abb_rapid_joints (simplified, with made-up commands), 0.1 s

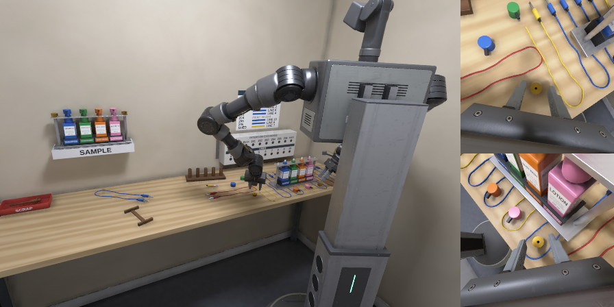R joints 63 24 -110 63 -31 13 -135, 548 -143 858, 3 50 -87, 100 -6 0, 44. L joints 46 53 -117 110 10 -49 -94, 381 295 857, 48 -11 -87, -24 -97 -1, 43. Torso joints 946. Base. Camera -852 495 1477, 94 -4 -33, -2 -100 5
T_ROB_R: MoveAbsJ [62.9,23.6,-110.1,62.8,-30.5,12.7,-134.9], v10, fine, tool0;
T_ROB_R: g_MoveTo 44.2;
T_ROB_L: MoveAbsJ [46.3,52.6,-117.2,109.7,10.1,-48.6,-94.4], v10, fine, tool0;
T_ROB_L: g_MoveTo 43.0;
Set_torso [946.0];
Set_base [0.0,0.0,0.0];

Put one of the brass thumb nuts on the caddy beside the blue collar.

T_ROB_R: MoveAbsJ [61.5,22.5,-110.5,60.1,-29.5,13.6,-135.7], v150, fine, tool0;
T_ROB_L: MoveAbsJ [45.2,51.4,-117.2,107.4,11.1,-47.5,-94.6], v100, fine, tool0;
